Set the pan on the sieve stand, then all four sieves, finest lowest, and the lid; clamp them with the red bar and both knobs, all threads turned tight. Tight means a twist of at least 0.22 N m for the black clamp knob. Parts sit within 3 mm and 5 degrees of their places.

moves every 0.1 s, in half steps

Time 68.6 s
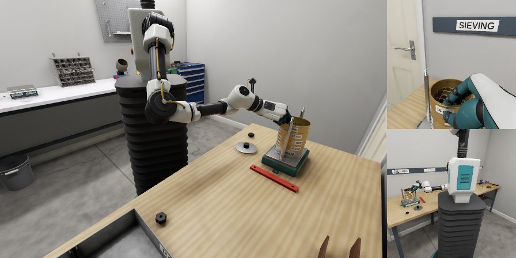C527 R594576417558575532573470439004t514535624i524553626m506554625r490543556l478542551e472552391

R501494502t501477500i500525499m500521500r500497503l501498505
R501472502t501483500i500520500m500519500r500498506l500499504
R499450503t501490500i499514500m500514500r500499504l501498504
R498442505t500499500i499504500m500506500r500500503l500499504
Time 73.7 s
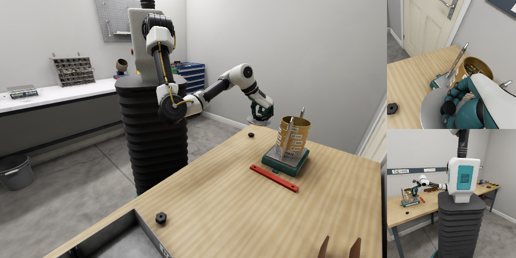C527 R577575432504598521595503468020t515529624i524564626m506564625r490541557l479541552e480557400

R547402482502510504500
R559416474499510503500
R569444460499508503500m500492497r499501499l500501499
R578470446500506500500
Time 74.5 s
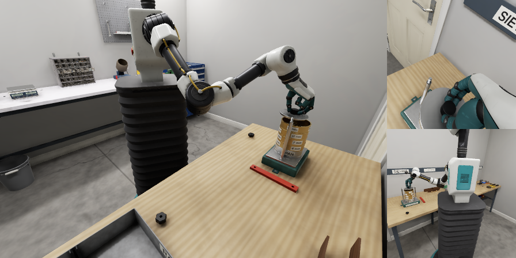C527 R604563413503598522592506461020t515529624i524564626m506563625r490542556l478542551e505546399

R520506483
hold
R496496502
R496496502
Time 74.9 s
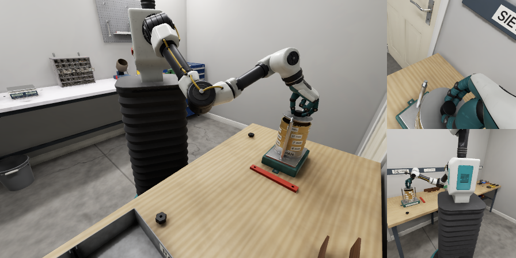C527 R605564412503598521592505461020t515529624i524564626m506563625r490542556l478542551e506545400

hold
hold
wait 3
R496500502502500504500
R495504503501500506500
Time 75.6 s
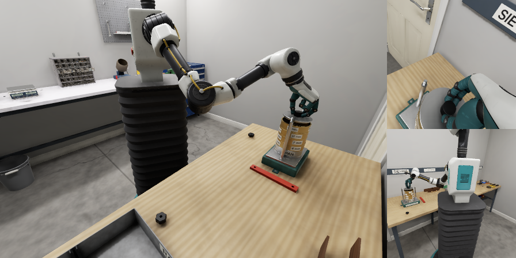C527 R605564411502598522592507461020t515529624i524564626m506563625r490542556l478542551e506545400

R496508502
R498510501501500502500
R500510500
R500508500
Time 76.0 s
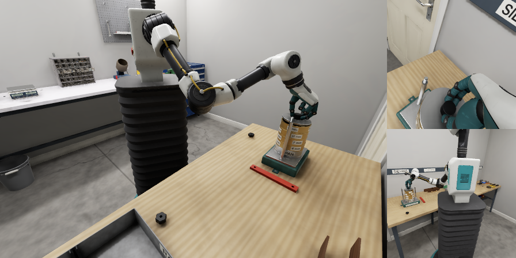C527 R605567411501598522592508461020t515529624i524564626m506563625r490542556l478542551e507546401

R498506501497500495500
R496504502495500489500
R495500503495500489500
R493500504496500493500t504520494i498486495r500501500
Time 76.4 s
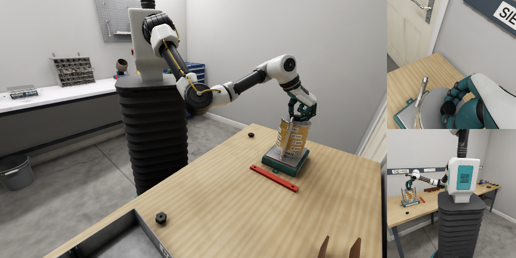C527 R605568411506598519592502460020t515529624i524564626m506563625r490542556l478542551e504547400

hold
hold
hold
Rt501510498i498493498m500496499
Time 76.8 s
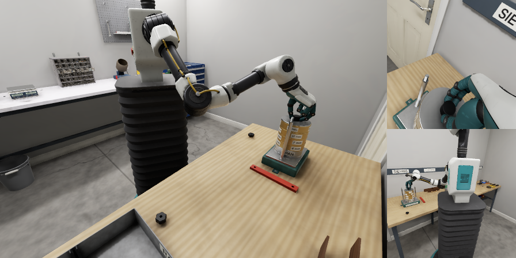C527 R605569411507598519592501461020t516528624i525563626m506563625r490543556l478542551e503548400

R498494501t499500500i499500500m500501500
Rt500498500i500502500m500502500
Rt500497500i500504500m500505500
Rt500491499i500512499m500511500r500499502l500499501
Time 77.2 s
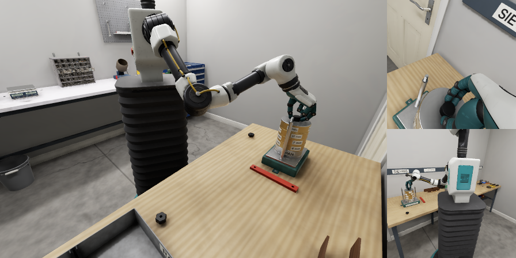C527 R605568411507598519592501461027t515525625i524566626m506566625r490543556l478542551e503548400

R499492503t500489499i500513499m500512500r500500504l501497503
R499472503t500492500i500509500r500499504l500499504
R498450501t500497500r500498507l501498504
R500448496500496500500i499500500l501499506
